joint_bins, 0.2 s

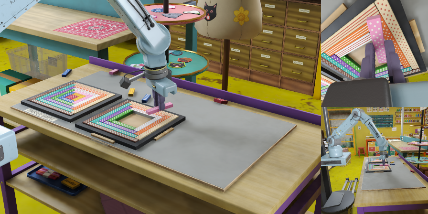R joints 29 50 3 95 -10 36 -14, 570 -252 787, 8 -1 -100, -37 -93 -2, 15. Torso joints 476. Base. Camera -443 -1038 1352, 72 55 -41, 61 -80 -1

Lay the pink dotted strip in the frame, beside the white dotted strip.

138 120 140 157 118 100 101 1 128 128 128 128
